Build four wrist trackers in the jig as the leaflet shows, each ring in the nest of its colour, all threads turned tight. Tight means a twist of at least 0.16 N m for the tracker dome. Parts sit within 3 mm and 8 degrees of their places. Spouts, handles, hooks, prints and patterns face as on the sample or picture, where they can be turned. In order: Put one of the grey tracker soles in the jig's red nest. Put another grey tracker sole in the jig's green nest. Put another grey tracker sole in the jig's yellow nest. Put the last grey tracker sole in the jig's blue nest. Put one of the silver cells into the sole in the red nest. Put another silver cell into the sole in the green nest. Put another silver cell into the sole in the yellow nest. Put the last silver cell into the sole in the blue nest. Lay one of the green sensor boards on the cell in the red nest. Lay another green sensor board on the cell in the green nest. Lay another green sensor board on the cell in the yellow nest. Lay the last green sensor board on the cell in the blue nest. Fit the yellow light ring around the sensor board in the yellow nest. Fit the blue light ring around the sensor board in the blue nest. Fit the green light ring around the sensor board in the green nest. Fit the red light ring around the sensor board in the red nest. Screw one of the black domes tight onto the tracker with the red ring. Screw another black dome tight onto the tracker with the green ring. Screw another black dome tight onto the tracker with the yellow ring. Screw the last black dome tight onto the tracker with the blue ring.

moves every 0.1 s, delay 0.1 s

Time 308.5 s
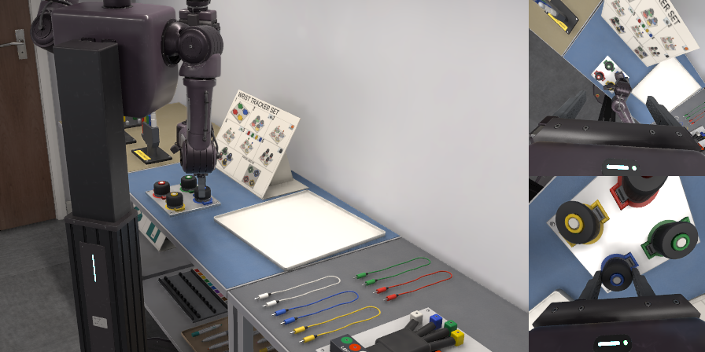C524 R451747773499600500506501600053e457681687 L450632795500600500594500466110e377541762

R500500500501551500500
R500500500500551500500
R500500500500551500500
R500500500500551500500e484498510
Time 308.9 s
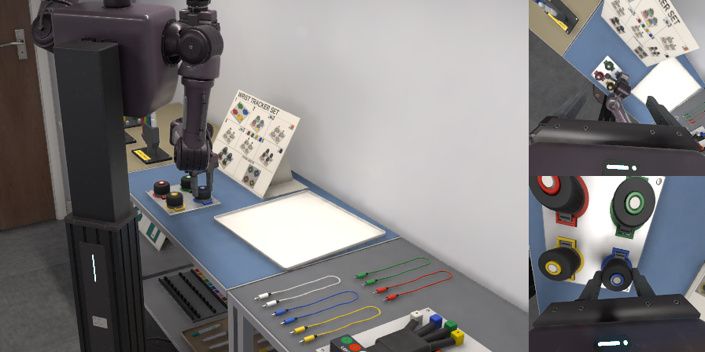C524 R451747773500600500574500567053e453680691 L450632794500600500594500466110e377541762

R500500500500551500500e492499505
R500500499501551500500e495500502
R500500499501551500500e496500501
R500500499500549500500e497499502
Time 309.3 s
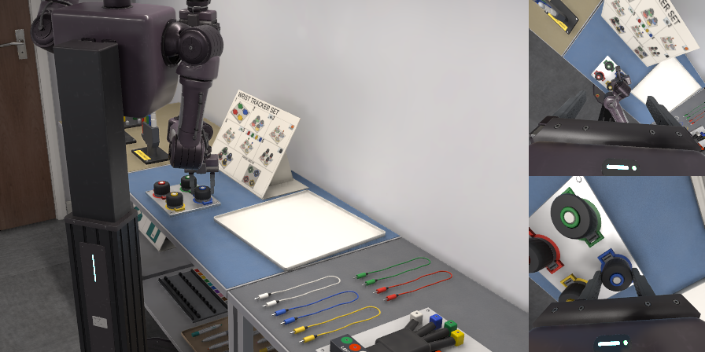C524 R451747773500600500600500495053e449680694 L450633794500600500594500466110e377541762

R500500500500541500500e498499502
R500500500500533500500e497500502
R500500500500526500500e497500502
R500500499500520500500
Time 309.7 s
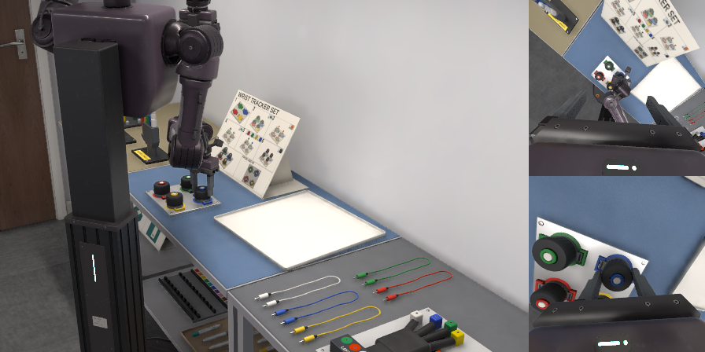C524 R451747773500600500579500439054e448680694 L450632795500600500594500466110e377541762

R499500499500512500500e498500501
hold
hold
hold
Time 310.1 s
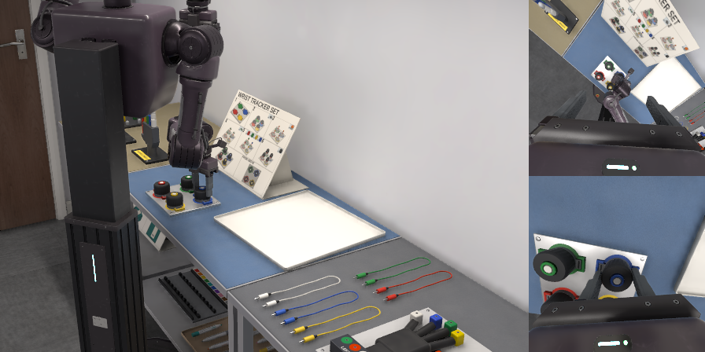C524 R451747773500600500573500432053e448680694 L450633794500600500594500466110e377541762

R499500499500501500510
R499500499500501500509
hold
hold
hold
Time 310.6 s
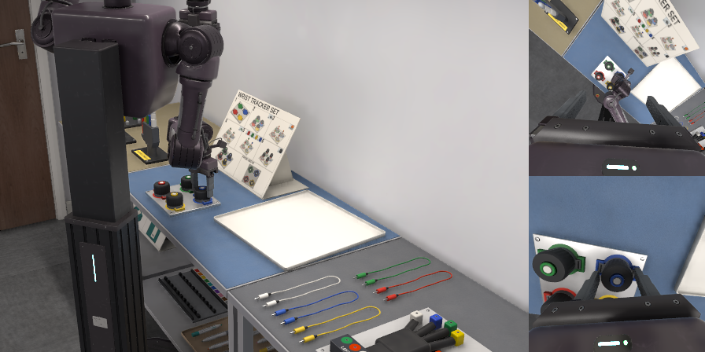C524 R451747773500600500573500431062e448680694 L450633795500600500594500466110e377541762

R500499499
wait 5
R499497499500493500500
R500493500500485500500
R500485500501476500500
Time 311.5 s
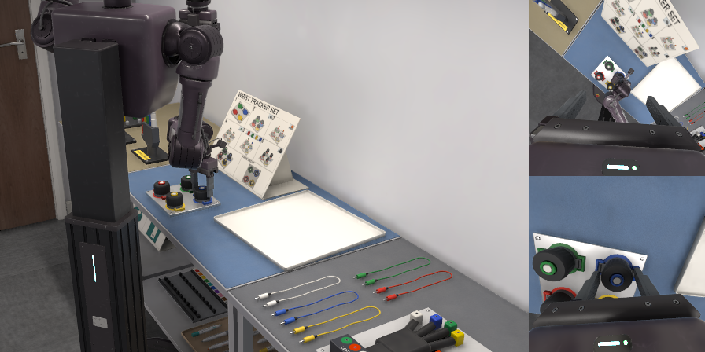C524 R451746773500600500577500437062e451680694 L450632795500600500594500466110e377541762

R499477499501470500500
R494470497500472500500
R487469492499479500500
R479480486499484500500
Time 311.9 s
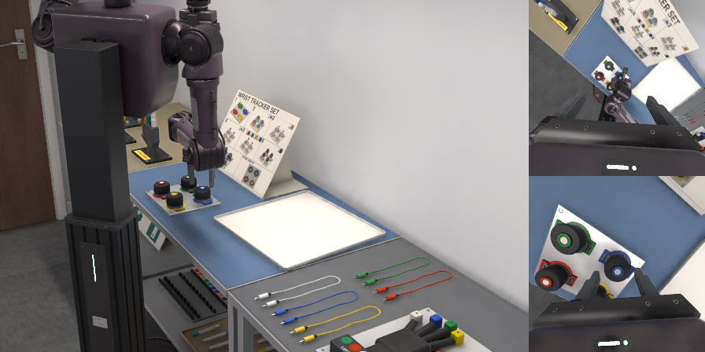C524 R450738773500600501595500468062e466681694 L450632794500600500594500466110e377541762

R472493483500487500500
R473498484500490500500
R478499487500492500500
R485499492500495501500
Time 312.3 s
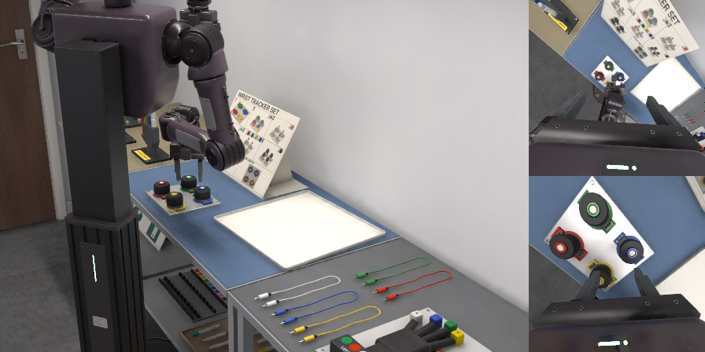C524 R440733767501600500599499489062e475680695 L450633794500600500594500466110e377541762

R491499495500497501500
hold
R499500499
hold
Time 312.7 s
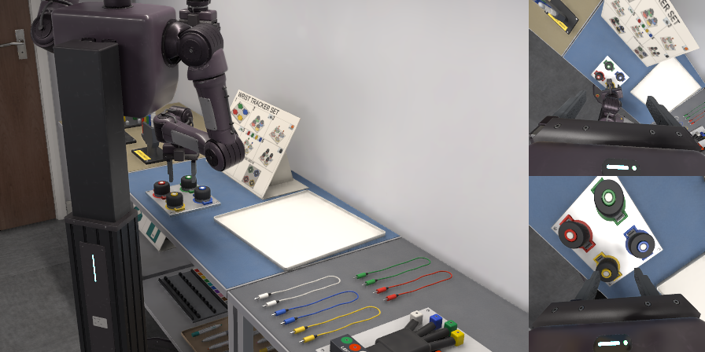C524 R436732764500600500600500494062e475680694 L450632795500600500594500467110e377541762

hold
hold
hold
hold
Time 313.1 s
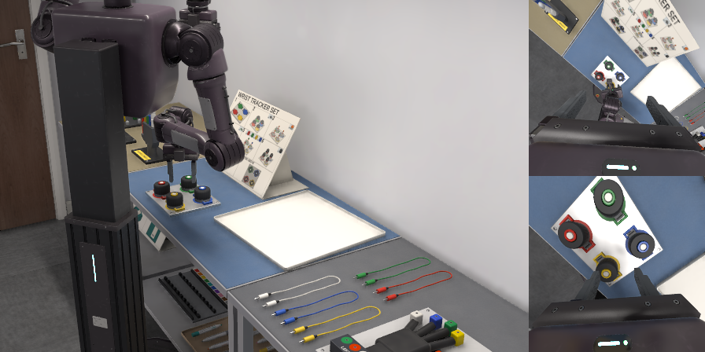C524 R436733764500600500600500494062e475680694 L450633794500600500594500466110e377541762

hold
hold
hold
hold
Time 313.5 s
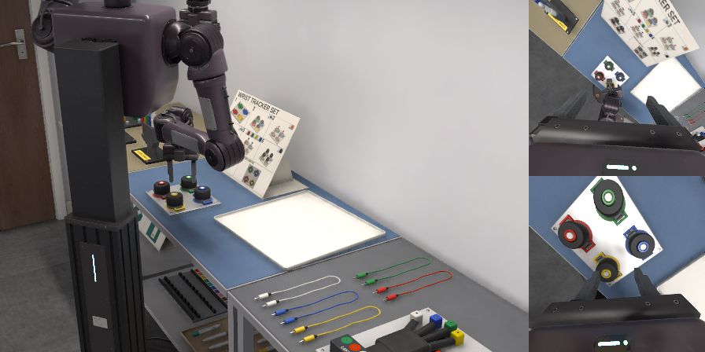C524 R436733764500600500600500494062e475680694 L450633795500600500594500466110e377541762

done
